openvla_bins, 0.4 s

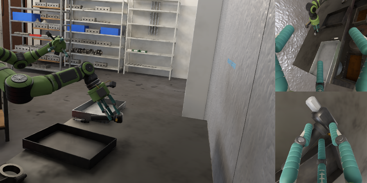R -109 102 1095, 51 85 15, 85 -48 -22, 37. L -458 -249 1453, 32 37 -87, -94 25 -24, 102. Camera 482, 9 -97 -25

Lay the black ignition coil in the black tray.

116 124 108 128 130 129 0 128 128 128 128 128 128 255
